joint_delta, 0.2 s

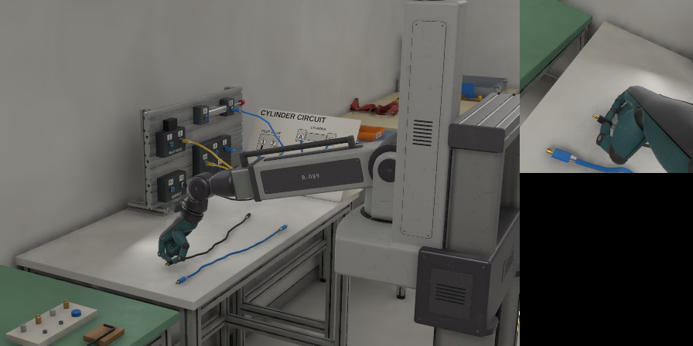R joints -8 77 34 6 -54 22, 608 126 17, -23 30 -93, 94 -16 -29, 0, tips 18 38 104, 19 56 103, 7 32 70, -8 29 64, -17 31 56. Torso joints 697. Base. Camera -474 1720 809, 44 -86 -27, -89 -46 0

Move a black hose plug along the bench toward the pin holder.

R457493501458546572501t502517486i503484489m500500501r500500499l500500500
